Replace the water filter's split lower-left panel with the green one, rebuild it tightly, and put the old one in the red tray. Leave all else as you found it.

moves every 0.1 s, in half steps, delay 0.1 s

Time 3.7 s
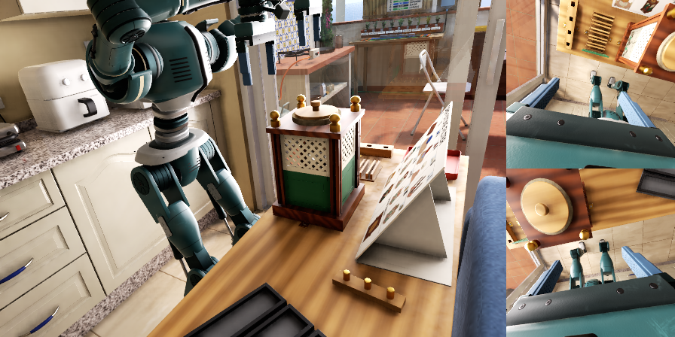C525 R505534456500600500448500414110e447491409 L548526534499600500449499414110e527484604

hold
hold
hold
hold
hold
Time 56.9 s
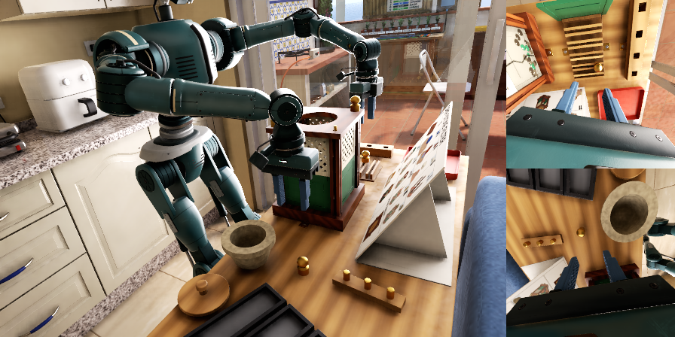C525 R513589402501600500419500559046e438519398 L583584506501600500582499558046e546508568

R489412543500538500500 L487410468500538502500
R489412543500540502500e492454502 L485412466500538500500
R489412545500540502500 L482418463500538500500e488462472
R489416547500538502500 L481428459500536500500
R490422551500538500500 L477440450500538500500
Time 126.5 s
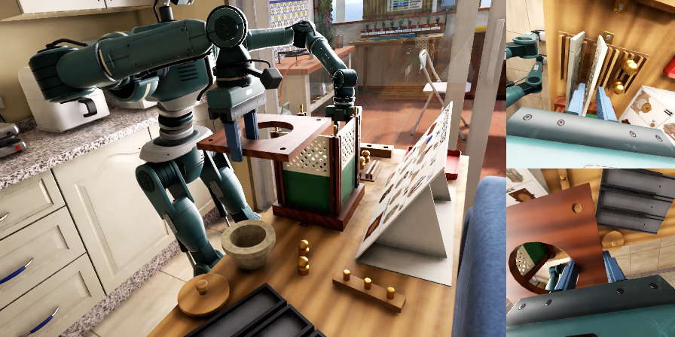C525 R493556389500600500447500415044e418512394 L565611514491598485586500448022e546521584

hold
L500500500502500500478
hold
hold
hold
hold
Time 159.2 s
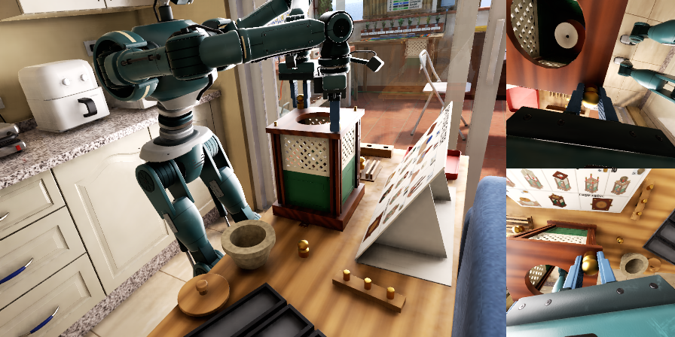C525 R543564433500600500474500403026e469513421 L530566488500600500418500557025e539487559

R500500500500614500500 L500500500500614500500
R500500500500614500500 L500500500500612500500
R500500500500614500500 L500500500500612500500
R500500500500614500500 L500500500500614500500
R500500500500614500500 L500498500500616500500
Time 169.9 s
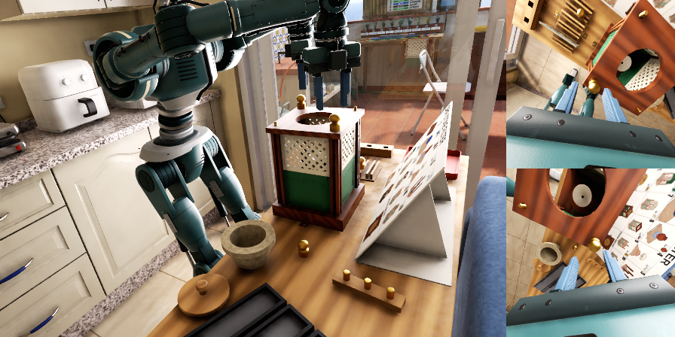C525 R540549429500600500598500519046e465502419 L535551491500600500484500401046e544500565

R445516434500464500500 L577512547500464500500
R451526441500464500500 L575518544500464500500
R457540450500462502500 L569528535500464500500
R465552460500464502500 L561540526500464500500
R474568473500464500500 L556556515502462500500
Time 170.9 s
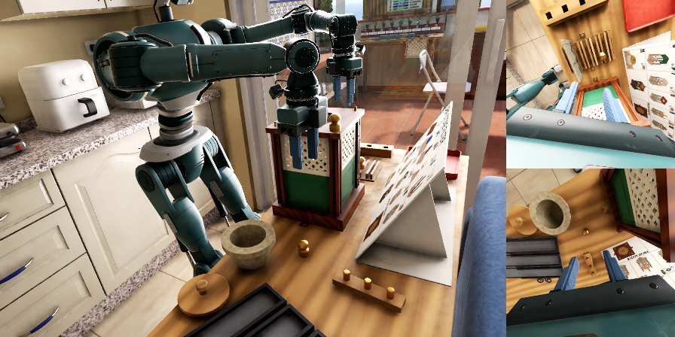C525 R522575408500600500565500576046e447514403 L566572505500600500549500413046e546510576

R489592496500464498500 L537586490500462500500
R489592496500464498500 L537586490500462500500
R487594495500464500500 L533588491498464498500
R491592496500464500500 L529588490498464498500
R493590497500466500500 L519588494500464500500
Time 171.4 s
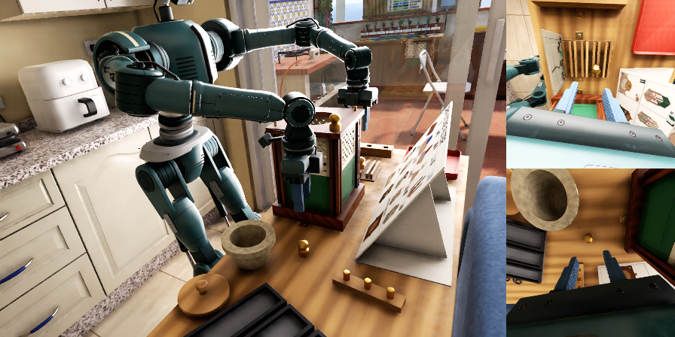C525 R519602406500600500533500594046e446528403 L577598503500600500578500437046e547523567

R496582499500468500500 L511580496500468500500
R498564500500476500500 L506562499500476500500
R500540500500484498500 L502542500500484498500
R500520500500492498500 L500520500
hold
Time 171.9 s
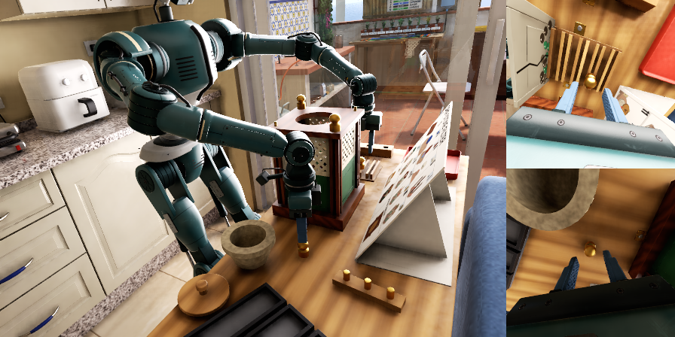C525 R518619406500600500512500599046e448535405 L579614502500600500590500456046e546531563

L500498500500500500500
hold
R500500500500500500494 L500502500500500500494
R500512500 L500512498
R500526500 L500526498
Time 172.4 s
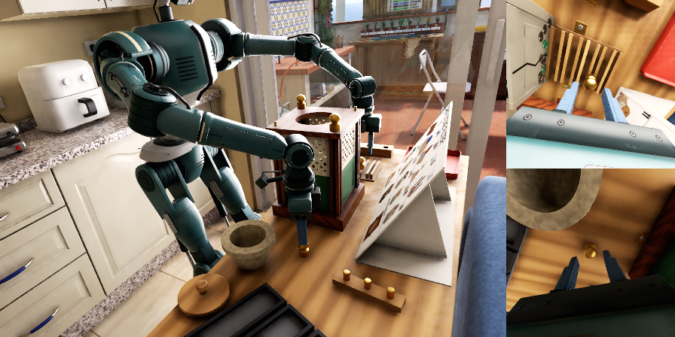C525 R518620406500600500511500599040e448536405 L579616502500600500590500456040e546532562

R500542500 L500542500
R500552498 L500552500498500500500
R500548498502500500500 L500548500
R500534500 L500536500
R500518500 L500518500
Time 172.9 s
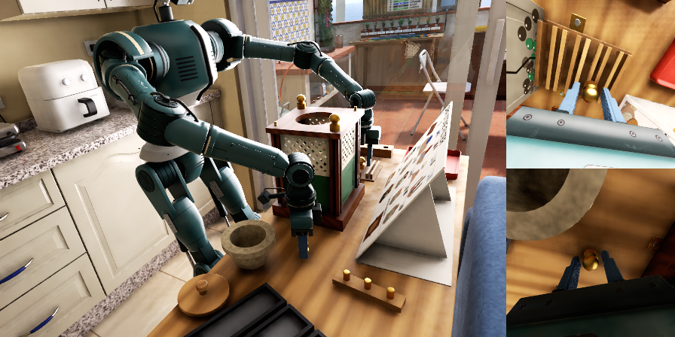C525 R518631406500600501511499599040e450542409 L579627502500600500590500456040e544538559

hold
hold
R500500500500500500460 L500500500500498500460
hold
hold
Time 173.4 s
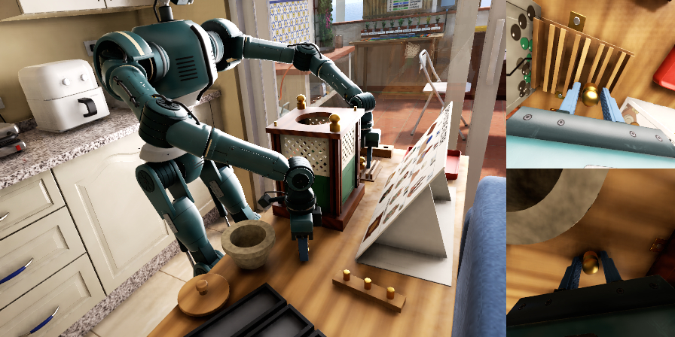C525 R518632406500600501511499599027e451543409 L579627502500600499590500457029e544539559

hold
hold
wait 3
R500484500 L500484500
R500464500 L500466500
R502434498 L500436500
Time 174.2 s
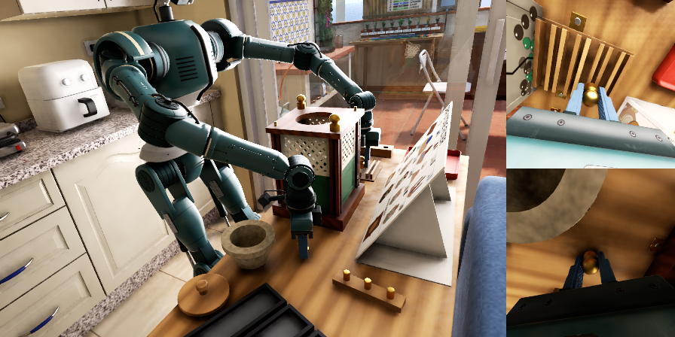C525 R518629406500600501511499599026e450541408 L579624502500600499590500457026e545537560

R500412500 L500412500
R497398505500494500500e481438475 L500396498500494500500e512440518
R492394510500486500500 L499394496502488502500e507440513
R487398515500476502500 L499400494502478502500e504444507
R484404522500468502500 L500402490500470500500
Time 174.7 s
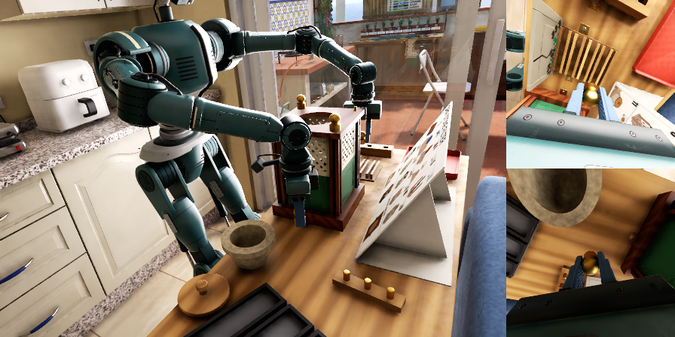C525 R517606407501600500504500600026e446529403 L579602501500600500593500463026e547525565

R483410524500464500500 L498406488500466500500
R481410524500464500500 L500408488500464500500
R481410524500464500500 L498410488500464500500
R481412524500464502500 L498410488500464500500
R481412524500464502500 L497410486500464502500
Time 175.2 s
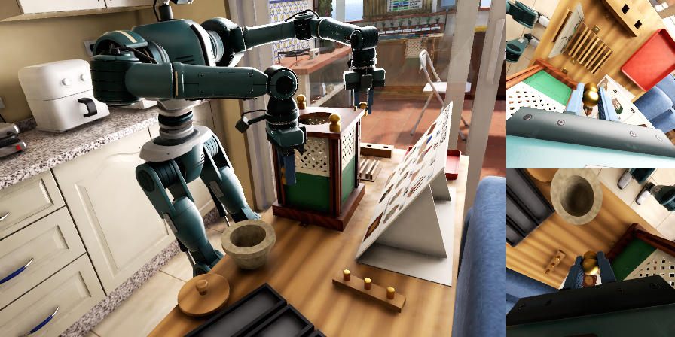C525 R511580414500600500469500595026e438515399 L579575498500600499600500497026e546511565

R481412524502464500500 L497412484500464502500
R481414524502462500500 L494422479502464500500
R483418528500462500500 L488434470502464500500
R487428537500464502500 L481448459500464500500
R491442545500464502500 L475462450500464500500
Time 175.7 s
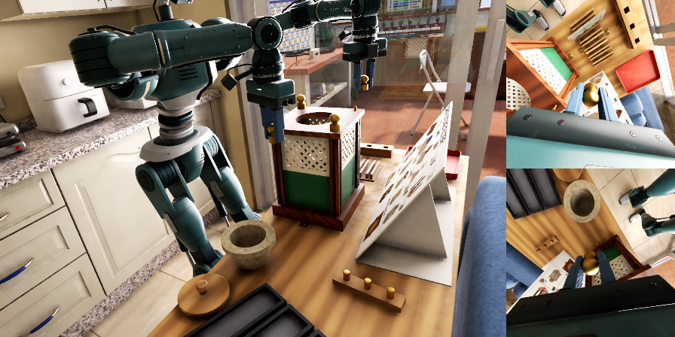C525 R506558422500600500439500579026e434507398 L576556491500600500595500530026e544503558

R497456556500464500500 L469478439500464500500
R502468567500464500500 L461490431500464500500
R508480578500464500500e532478518 L460498425500466500500
R512492585500464500500 L463500428500468500500
R514498587500464500500 L470502445500474500500
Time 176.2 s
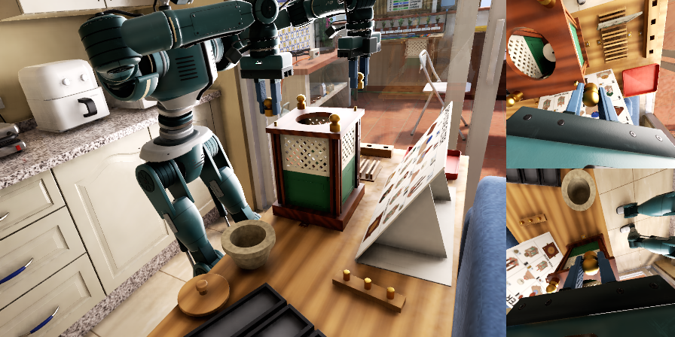C525 R507551438500600500418500557026e439503401 L568553474500600500583500556026e541501545

R513500583502466500500 L480500463500476500500
R510500565502474500500 L490500484500450500500
R505500544500476500500 L497500495500418500500e493488497
R502500520500450500500 L500498500500400500500
R501500506502418500500 L500498500500396500500
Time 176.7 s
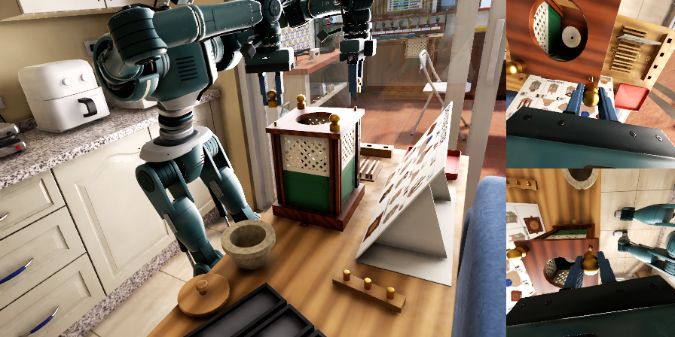C525 R509551455500600500405500532026e450501407 L565553468500600500546500589026e537501537

R500500498502402500500 L500498500500394500500
R500500498500400500500 L500500500500396500500
R500498500500398498500e502506500 L500498500500394500500
R500498500500396500500 L500498500502394500500
R500500500500396500500 L498500500502396500500
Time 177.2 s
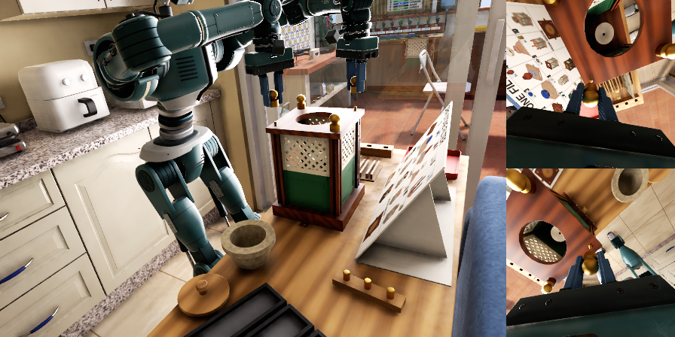C525 R509551455500600500421500438026e451505407 L565553468500600500445500584026e536498537

R500500500500398500500 L500500500500396500500
R500498500500398500500 L500500502500394500500
R500500500500396500500e502508500 L500498502500402502500
R500500500500396500500 L500498500500438500500
R500500500500404500500 L500498500500476500500
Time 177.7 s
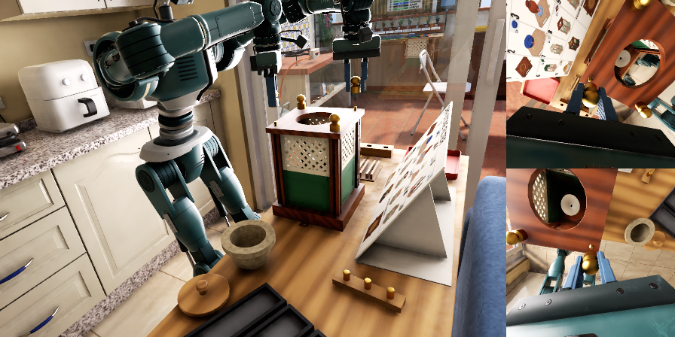C525 R509551455500600500494500400026e452508407 L565553468500600500402500519026e536497537

R500498500500438500500
hold
hold
hold
R500514500 L500514500
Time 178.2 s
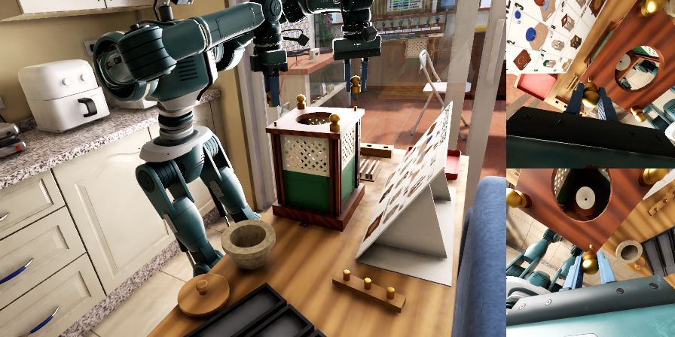C525 R509551455500600500530500405026e452509407 L565553468500600500401500514026e536496537

R500530500 L500528500
R500544498 L500540502
R500546498502500500500 L502542502
R500540498 L502534502
R500528498 L500524500
